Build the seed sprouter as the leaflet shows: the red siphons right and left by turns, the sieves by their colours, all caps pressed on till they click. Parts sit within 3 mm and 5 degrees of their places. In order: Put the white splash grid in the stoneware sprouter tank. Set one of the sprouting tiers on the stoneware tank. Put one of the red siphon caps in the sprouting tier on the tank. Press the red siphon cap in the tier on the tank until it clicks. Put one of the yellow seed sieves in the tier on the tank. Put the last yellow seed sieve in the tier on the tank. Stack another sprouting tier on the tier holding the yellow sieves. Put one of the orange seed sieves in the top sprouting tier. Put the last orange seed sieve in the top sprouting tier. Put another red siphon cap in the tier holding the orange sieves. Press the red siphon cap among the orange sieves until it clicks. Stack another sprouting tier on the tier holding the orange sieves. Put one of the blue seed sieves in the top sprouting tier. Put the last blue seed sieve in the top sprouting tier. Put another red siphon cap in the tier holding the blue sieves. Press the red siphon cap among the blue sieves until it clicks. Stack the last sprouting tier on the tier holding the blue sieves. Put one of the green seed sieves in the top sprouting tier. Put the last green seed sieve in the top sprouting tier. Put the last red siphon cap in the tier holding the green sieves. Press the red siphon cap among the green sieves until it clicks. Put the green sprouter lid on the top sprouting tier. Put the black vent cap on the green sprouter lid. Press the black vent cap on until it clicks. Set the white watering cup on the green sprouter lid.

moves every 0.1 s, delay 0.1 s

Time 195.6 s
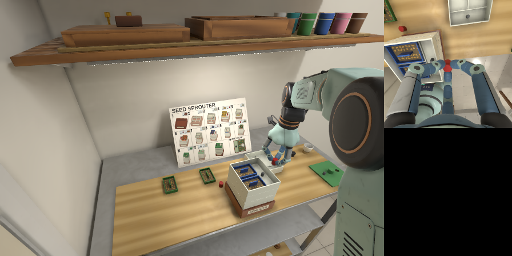C534 R577614367500600500596500472014t500485646i512507646m486508646e556525287 E484534

R482499491500469500500
R484500492499472501500
R489500494499479501500
R494500497500487500500
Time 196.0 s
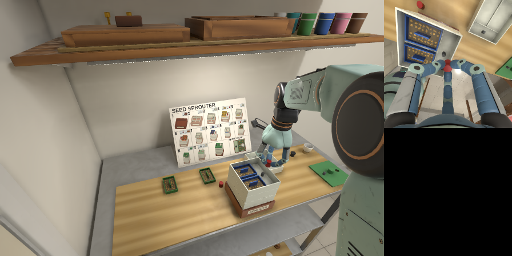C534 R569613363499600499598501519014t500485646i512507646m486508646e553522283 E484534

R497500499500494500500
hold
hold
hold
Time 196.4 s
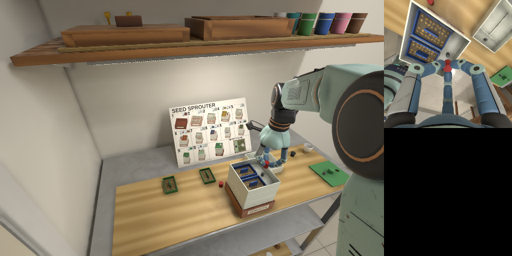C534 R568613362499600499595501531014t500485646i512507646m486508646e553522282 E484534

hold
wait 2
R500506499502500503500
R500513498504500505500
R501518498503501504500
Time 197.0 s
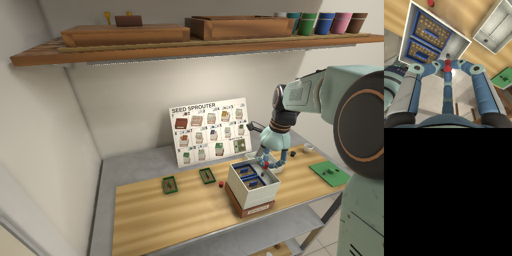C534 R568615362496600501595503530014t500485646i512507646m486508646e553522282 E484534

R501520499502501502500
R500517500
R500512500t500506498i493496497m507495497
R500507500t500502499i498499499m502498499
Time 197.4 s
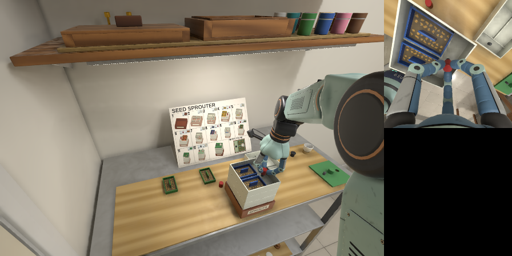C534 R568622362494600504595505530014t500485646i512507646m486508646e554522283 E484534

R500502500t500499500i501501500m499501500
R500500500t500497500i503502500m498503500
R500499500m497503500
R499498500i502501500
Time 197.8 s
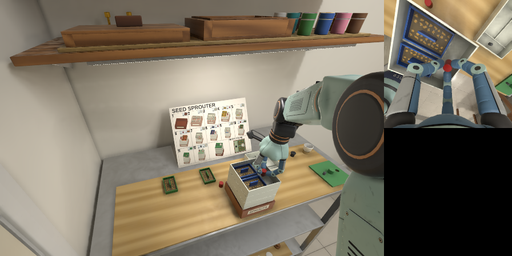C534 R568623362494600504595505530018t500482646i514508646m484508645e554522283 E484534

R499497500
R499497500t500499499i502501500
R499497500t500498500i502501500
Ri502501500
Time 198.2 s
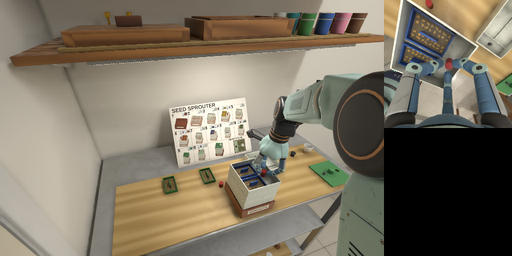C534 R567622362494600504595505530022t500481646i516509646m482510646e554522283 E484534

Rm500500501
hold
Ri501501501
R500499500t500499500
R501496501499500498500m500501500
R502493501498500496500t500504500i495497500m505498500
